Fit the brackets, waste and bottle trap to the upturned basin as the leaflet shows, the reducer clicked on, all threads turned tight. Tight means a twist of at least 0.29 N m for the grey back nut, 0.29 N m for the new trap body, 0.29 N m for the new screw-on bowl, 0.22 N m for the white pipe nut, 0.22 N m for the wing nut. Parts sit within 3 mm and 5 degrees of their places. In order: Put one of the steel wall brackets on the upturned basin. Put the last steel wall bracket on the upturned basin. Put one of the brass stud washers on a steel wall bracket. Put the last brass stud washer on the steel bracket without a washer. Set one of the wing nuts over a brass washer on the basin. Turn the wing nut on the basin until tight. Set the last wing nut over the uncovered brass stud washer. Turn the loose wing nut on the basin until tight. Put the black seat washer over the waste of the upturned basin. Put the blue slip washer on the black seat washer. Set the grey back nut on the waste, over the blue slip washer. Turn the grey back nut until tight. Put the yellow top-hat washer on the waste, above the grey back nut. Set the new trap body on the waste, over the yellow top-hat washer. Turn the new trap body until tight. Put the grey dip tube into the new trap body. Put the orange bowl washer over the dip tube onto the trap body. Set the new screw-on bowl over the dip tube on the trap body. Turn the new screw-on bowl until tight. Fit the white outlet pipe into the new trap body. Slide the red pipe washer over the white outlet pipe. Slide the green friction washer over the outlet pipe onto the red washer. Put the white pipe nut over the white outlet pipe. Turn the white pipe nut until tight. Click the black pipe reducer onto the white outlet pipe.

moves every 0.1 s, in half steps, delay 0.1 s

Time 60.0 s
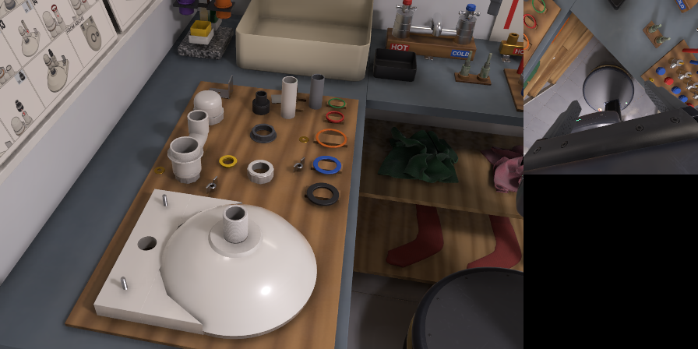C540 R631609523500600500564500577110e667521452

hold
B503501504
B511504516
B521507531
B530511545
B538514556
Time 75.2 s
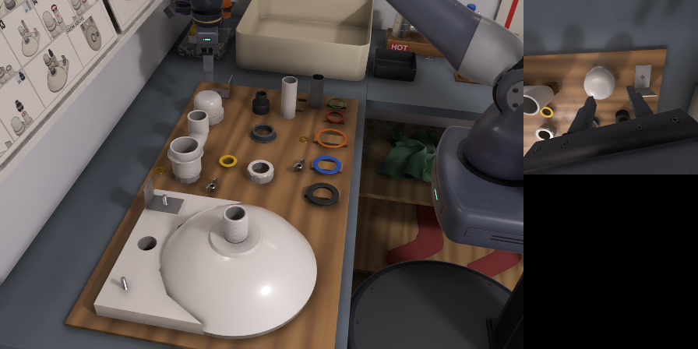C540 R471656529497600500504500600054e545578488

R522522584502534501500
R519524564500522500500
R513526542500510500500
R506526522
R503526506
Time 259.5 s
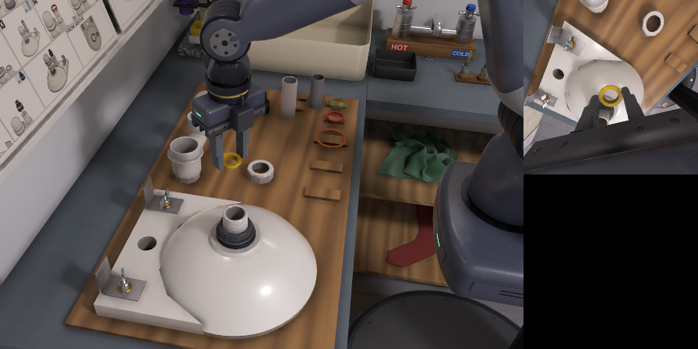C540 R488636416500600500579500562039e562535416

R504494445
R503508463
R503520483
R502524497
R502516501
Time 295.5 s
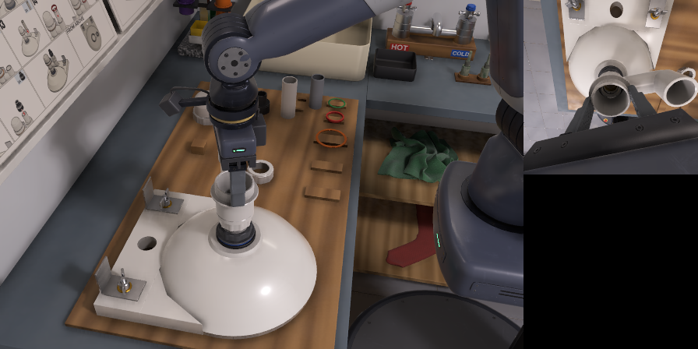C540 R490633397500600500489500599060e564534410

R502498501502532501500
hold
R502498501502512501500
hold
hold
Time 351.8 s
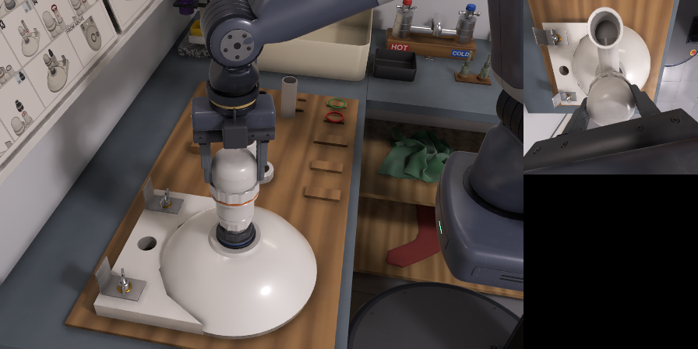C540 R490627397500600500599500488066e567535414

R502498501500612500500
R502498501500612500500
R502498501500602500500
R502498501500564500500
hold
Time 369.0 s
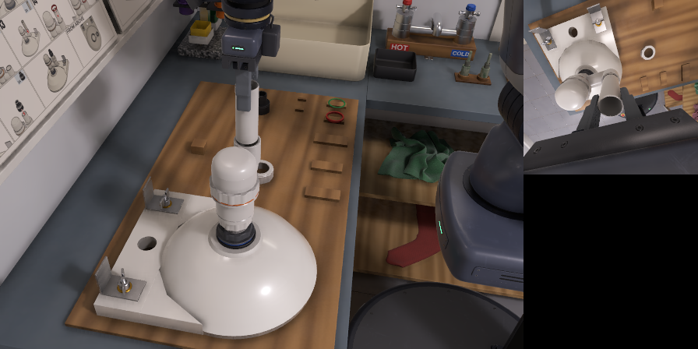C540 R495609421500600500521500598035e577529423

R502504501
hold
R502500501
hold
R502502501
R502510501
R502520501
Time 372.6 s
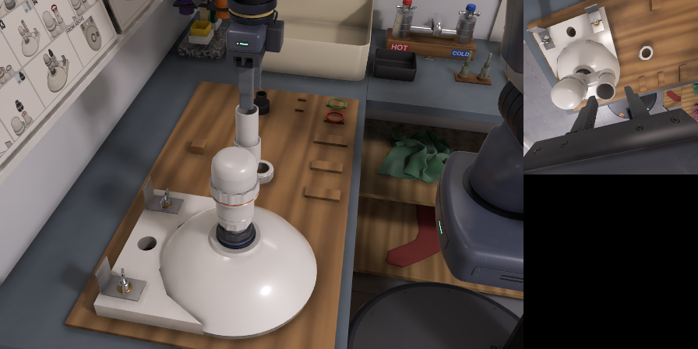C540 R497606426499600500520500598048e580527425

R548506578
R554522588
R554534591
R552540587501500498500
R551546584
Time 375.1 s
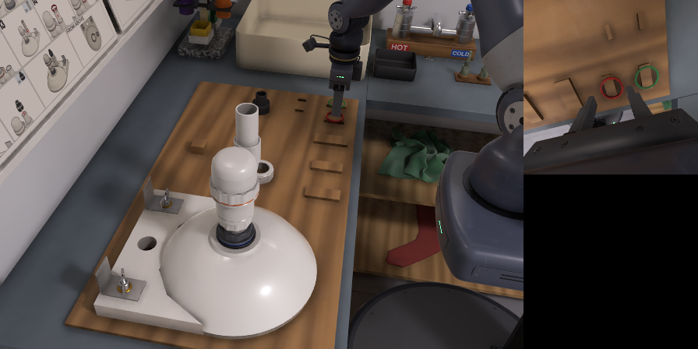C540 R547672514500600500520500598052e577545474

hold
hold
hold
R499500497
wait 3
R501512503
R502524505
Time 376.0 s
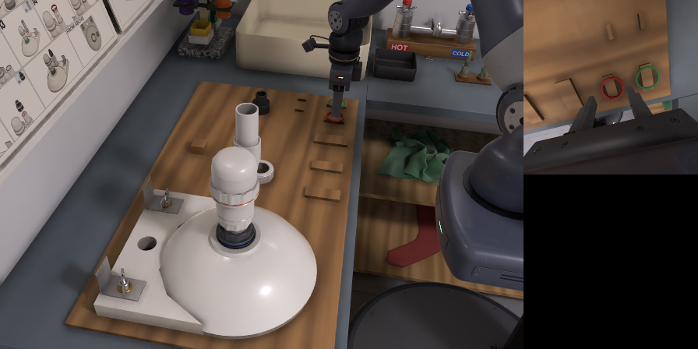C540 R547672514500600500520500598052e577545475

R502530505
R499526502
R501518498
R501506498
hold
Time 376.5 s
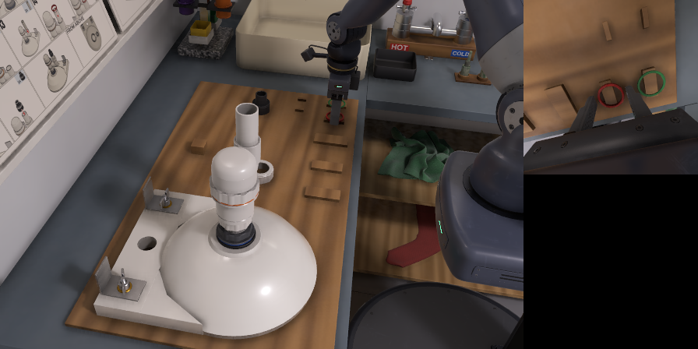C540 R547679515500600500520500598052e575549478

R500500500500500500488
hold
hold
hold
hold
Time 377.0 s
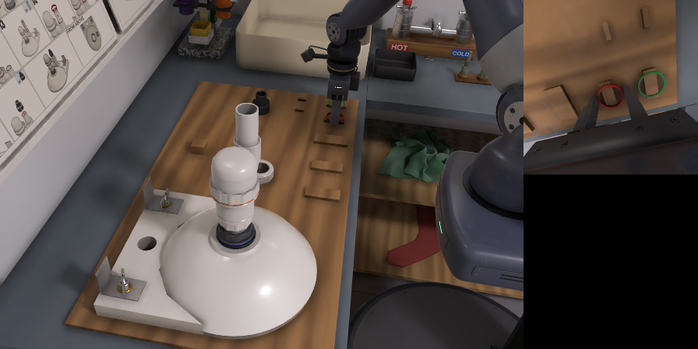C540 R547679515500600500520500598044e575549478

hold
R501476498
R498450492
R488430477
R477422459
R470418444
R466422435
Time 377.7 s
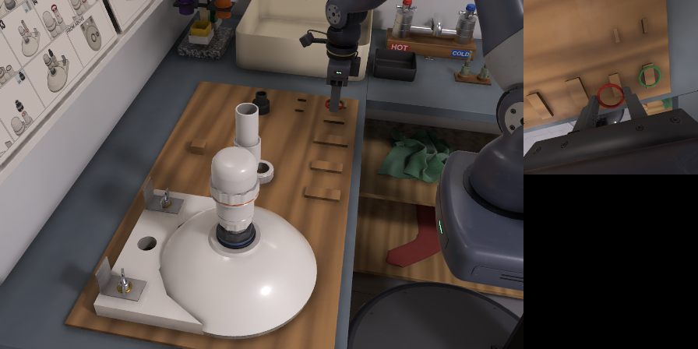C540 R543663509500600500520500598044e579538465

R462426430
R460432429
R458434428
R457436425
R457438422
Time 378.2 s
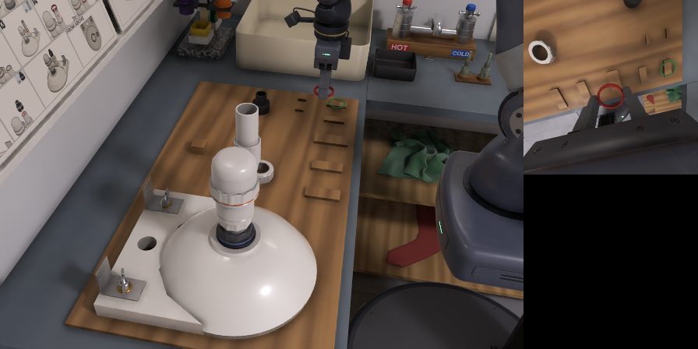C540 R533644489500600500520500598044e584529448

R455438422
R457440422
R457442422
R455442422
R455444422
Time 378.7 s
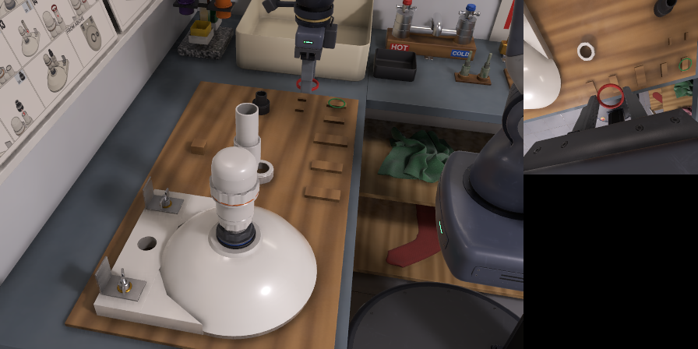C540 R520627467500600500520500598044e587526436

R455446422499500502500
R453448421
R453450421
R454450419
R453450416
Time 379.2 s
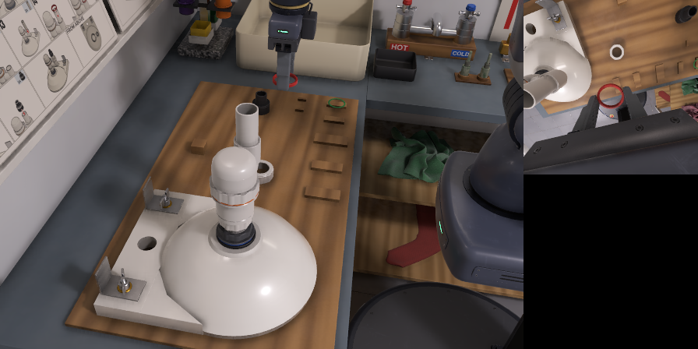C540 R509614447500600500520500598044e587525430

R451454417
R454462423
R462472433
R471486449
R480500466
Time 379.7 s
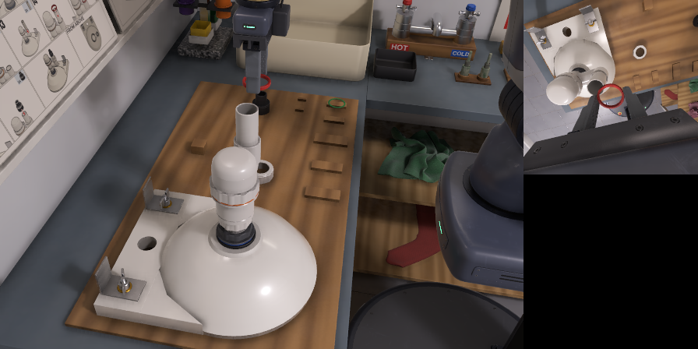C540 R497603424500600500520500598044e579528424

R491514483
R500522496
R502516501
hold
hold
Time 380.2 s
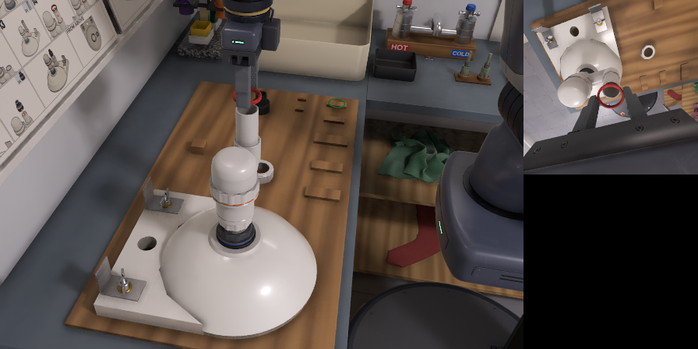C540 R495606420500600500520500598044e577529423

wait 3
R502500504
hold
R503498502
hold
hold
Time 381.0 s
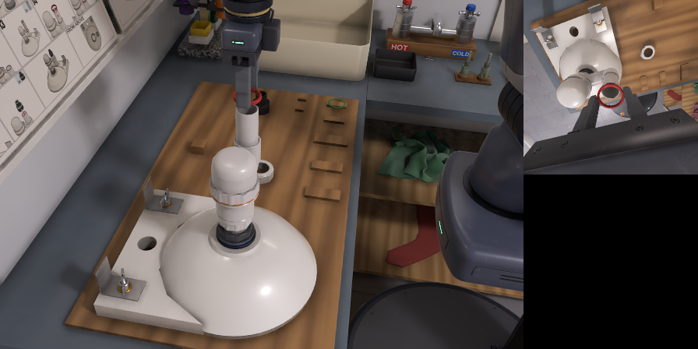C540 R495606421500600500520500598044e577528424

R502512501
R502522501
R502520501
R502514501
R502512501
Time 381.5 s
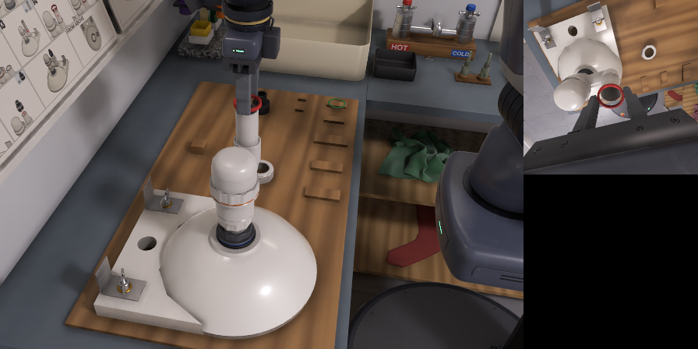C540 R495610421500600500520500598044e577529424

R502510501
hold
R502502501
hold
R502500501
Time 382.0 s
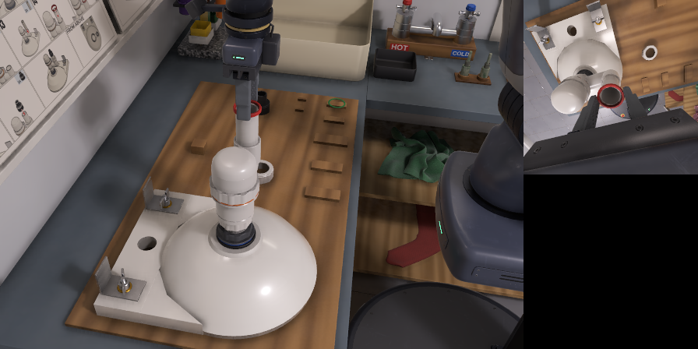C540 R495612421500600500520500598044e576529423

R502500501
R502512501
R502526501
R502532501
R502532501
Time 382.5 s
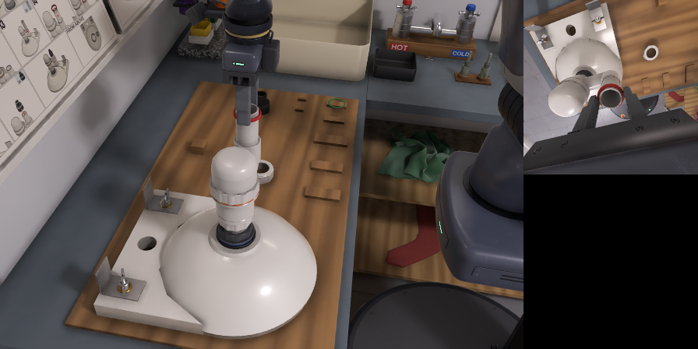C540 R495616421500600500520500598044e575530423

R502534501
R502534501
R502530501
R502524501
R502514501
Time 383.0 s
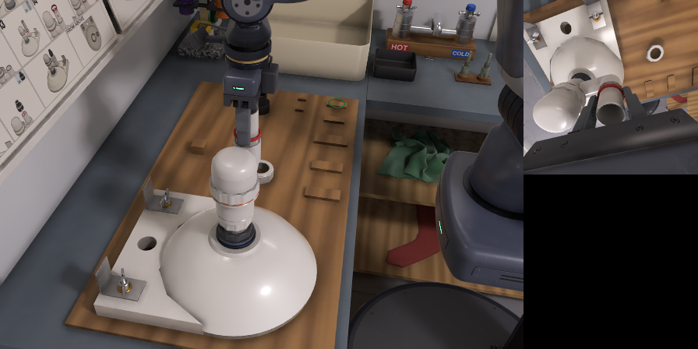C540 R495624421500600500520500598044e572531423

hold
hold
R503500502500500500510
hold
R502498501
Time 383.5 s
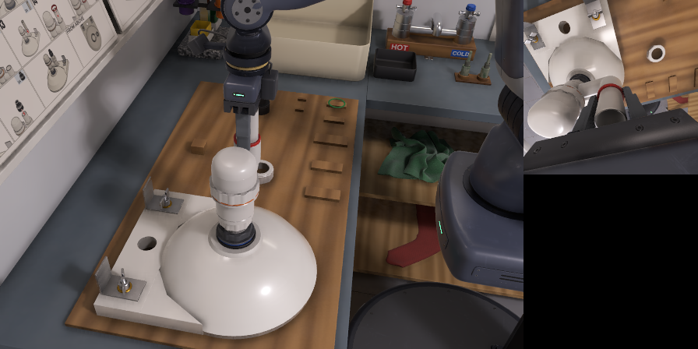C540 R495627421500600500520500598051e571531423

hold
hold
hold
R502476501
R502450501
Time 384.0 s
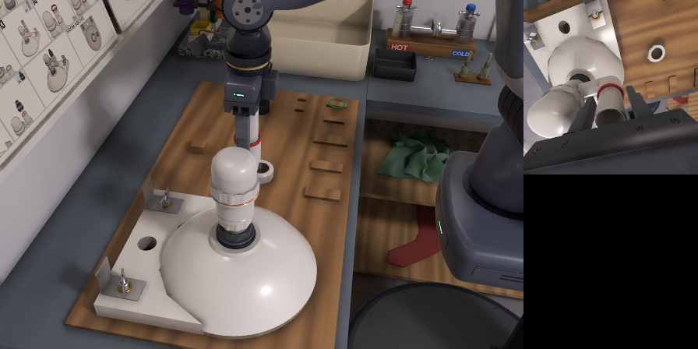C540 R495625421500600500520500598054e572531423

R502426504
R505416507
R513426521
R521446540
R533470563
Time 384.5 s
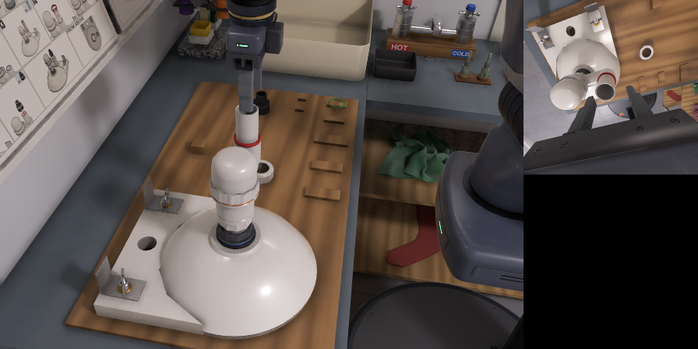C540 R497606425500600500520500598054e580528425

R544490580
R552506591
R551520593
R550530590
R548536589
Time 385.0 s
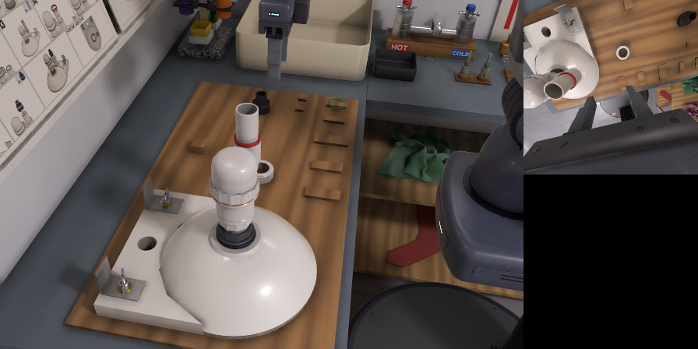C540 R509609449500600499520501598054e588525431

R546538588
R547542587503500499503
R548546585
R547548584
R544548585
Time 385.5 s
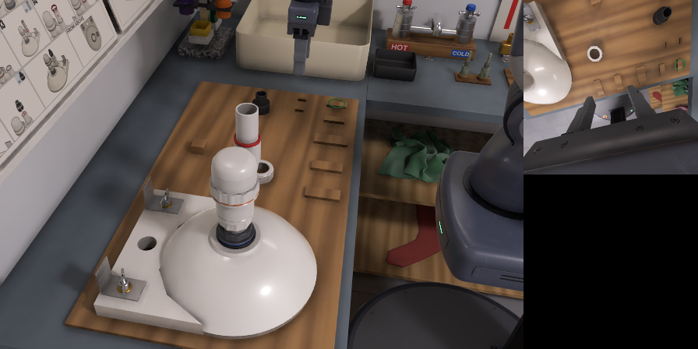C540 R521621473500600500520500598057e589525438

R544550585
R546552581
R544554580
R542556579
R542558579
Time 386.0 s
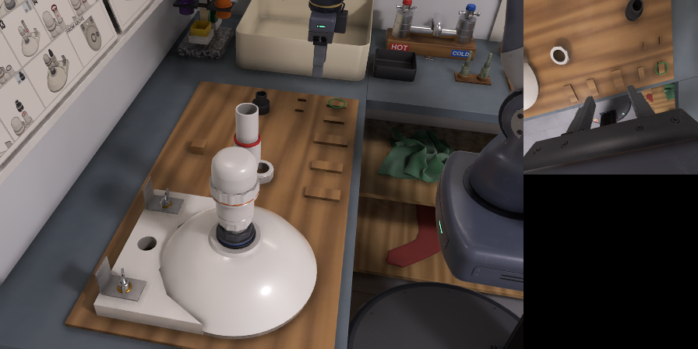C540 R532634494500600500520500598057e587528447

R542558577
R542558577
R542562577
R540564576
R537566572500500500500
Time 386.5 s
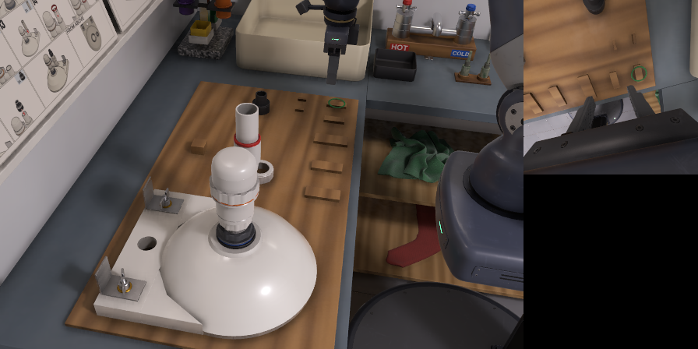C540 R544653517500600500520500598057e582538467

R536570566
R529566553
R521558540
R511546520
R506536506
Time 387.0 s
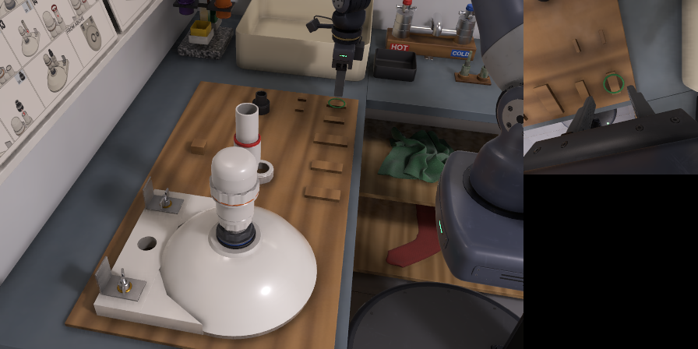C540 R550670531500600499520501598057e580549481

R501520498
hold
hold
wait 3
R499498497
hold
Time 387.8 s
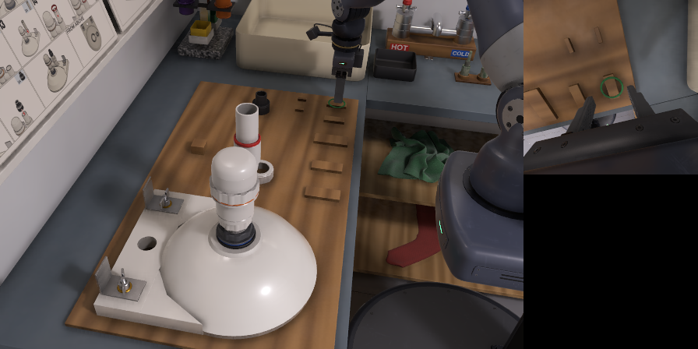C540 R550672531500600500520500598057e580550482

hold
hold
R501512503
R499526506
R500530504
R499526502
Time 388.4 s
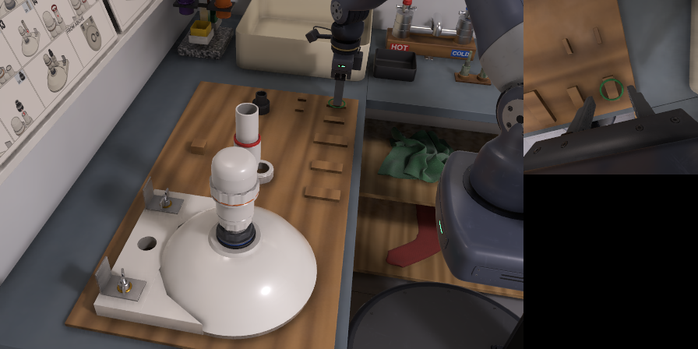C540 R550675531500600500520500598057e579552484

R500516500
R501508498
R501502498
hold
R500498500500500500483
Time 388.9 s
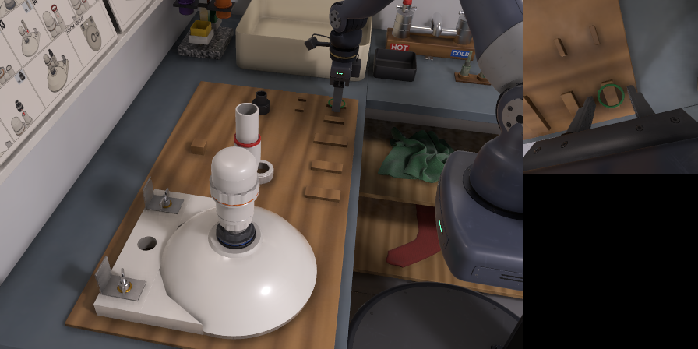C540 R550680531500600500520500598057e578555486

hold
hold
hold
hold
hold
R501478498
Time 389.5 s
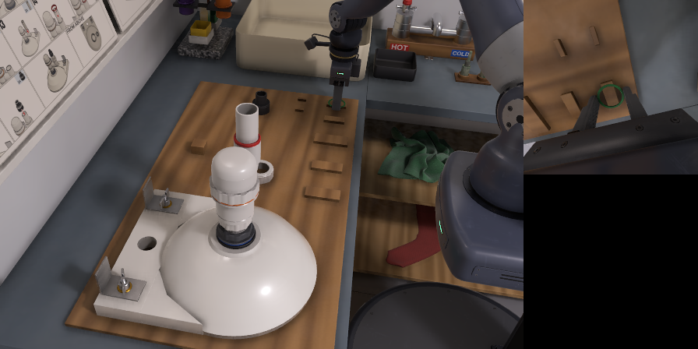C540 R550679531500600500520500598044e578555486

R498452492
R489432475
R477424455
R471424438
R464428429
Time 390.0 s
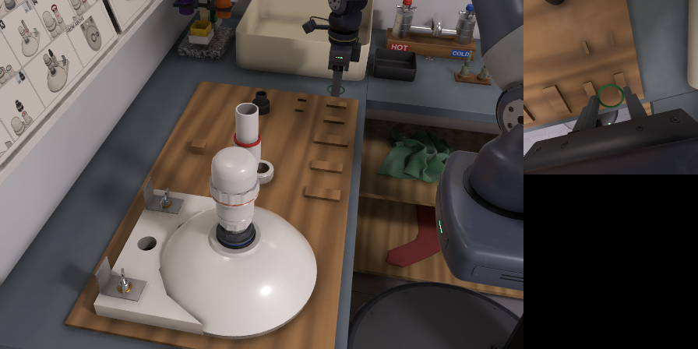C540 R546664525500600500520500598044e580546477

R462432425
R460434420
R460438420
R459438419
R458440416
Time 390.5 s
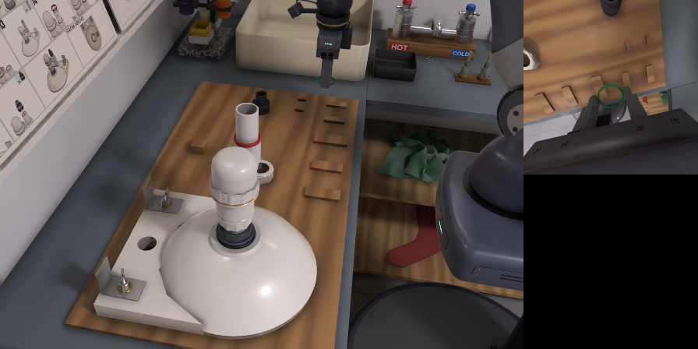C540 R535644501500600500520500598044e582532455

R458444416
R458444416
R458446416
R456446415
R456448415
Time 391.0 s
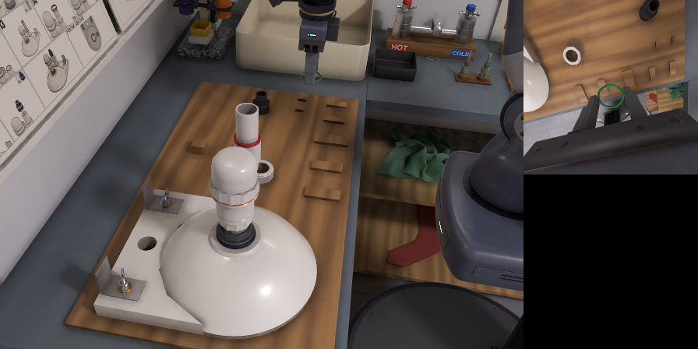C540 R523629478500600500520500598044e586527441

R455448413
R456450415
R456452415
R454452414
R454454414
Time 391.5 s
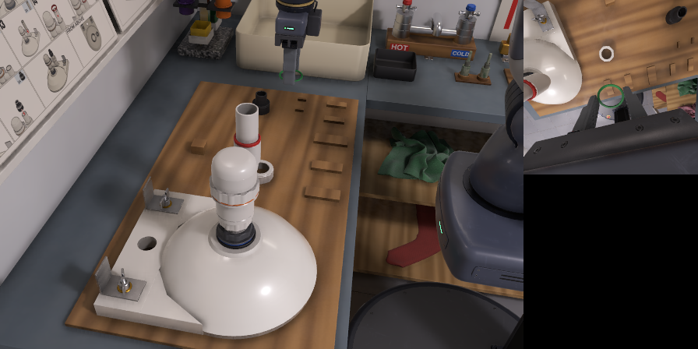C540 R512617456500600500520500598044e587525434

R454456412
R454458412
R454460412
R459466419
R464474426
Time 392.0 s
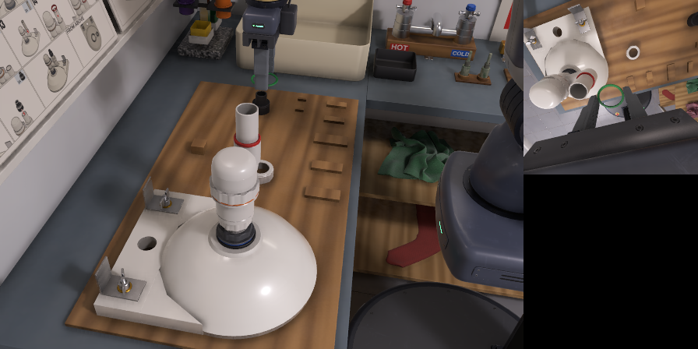C540 R499605430501600500520500598044e582527426

R473488443499500502500
R481502464
R491514483
R498524496
R502518501
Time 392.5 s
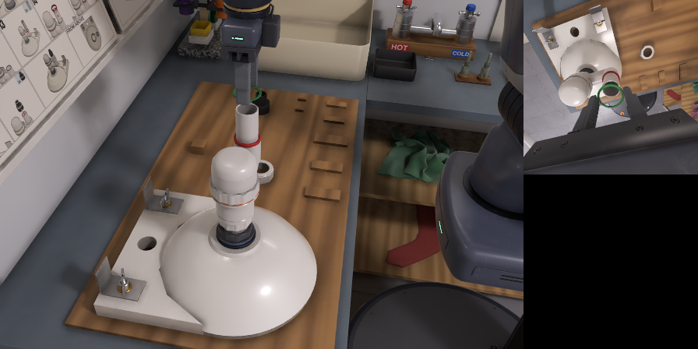C540 R494606420500600500520500598044e578528423

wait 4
R502498501
hold
R502498504
hold
hold
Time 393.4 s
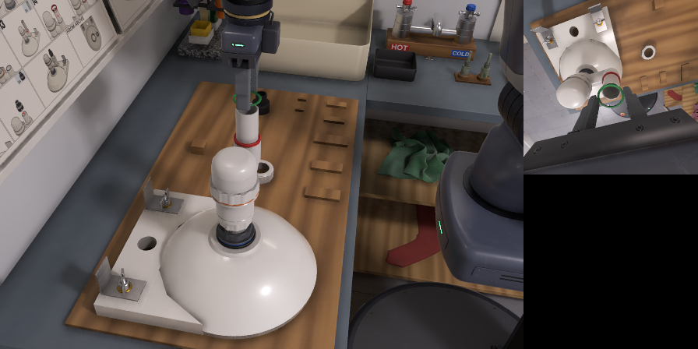C540 R495607421500600500520500598044e577529423

hold
R502510501
R502520501
R502520501
R502514501
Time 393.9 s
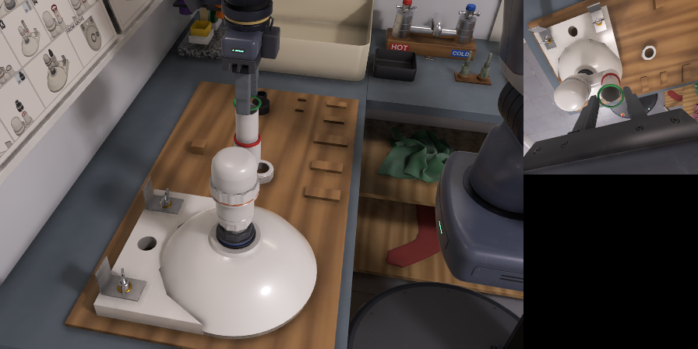C540 R495610421500600500520500598044e577529424

R502512501
R502510501
hold
hold
R502500501
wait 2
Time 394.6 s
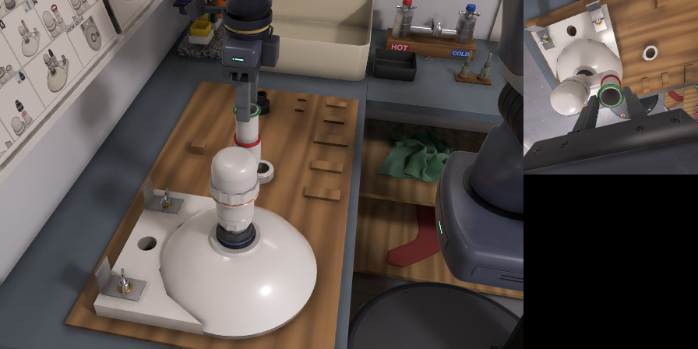C540 R494613421500600500520500598044e576529423

hold
R502510501
R502524501
R502530501
R502530501
R503528502
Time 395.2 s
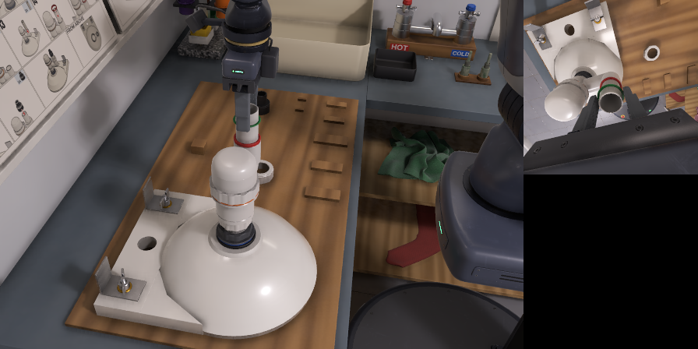C540 R494618421500600500520500598044e575530423

R503528502
R502526501
R502522501
R502512501
hold
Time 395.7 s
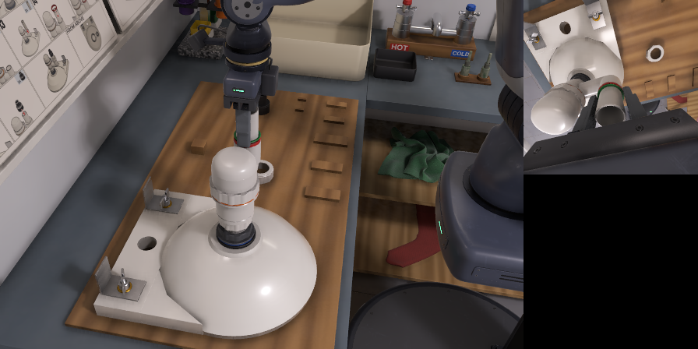C540 R495625421500600500520500598044e572531423

hold
hold
R502498501500500500510
hold
hold
hold
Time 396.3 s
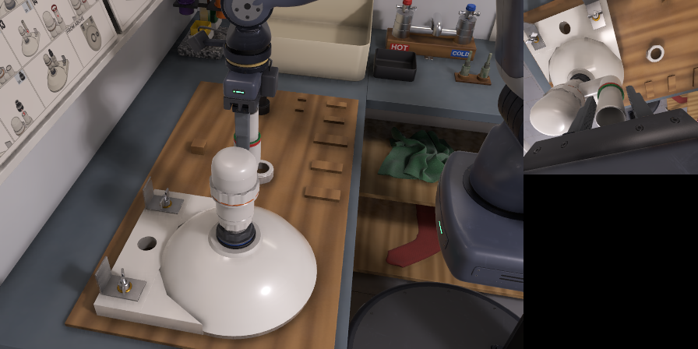C540 R495625421500600500520500598054e572531423

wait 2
R502478501
R502454501
R502436501
R502430504
R505434519
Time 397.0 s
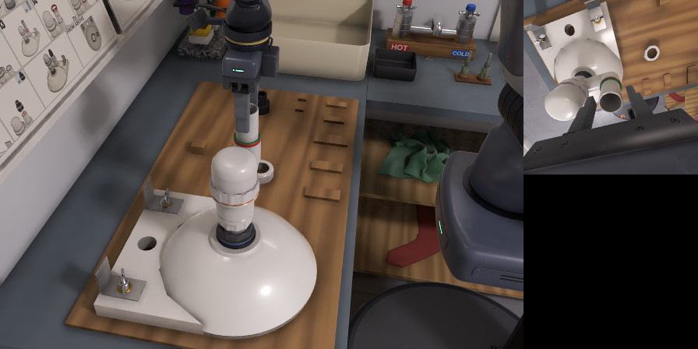C540 R495615421500600500520500598054e575530423

R509446537
R511464557
R514486572500500500516
R515512582
R516536585
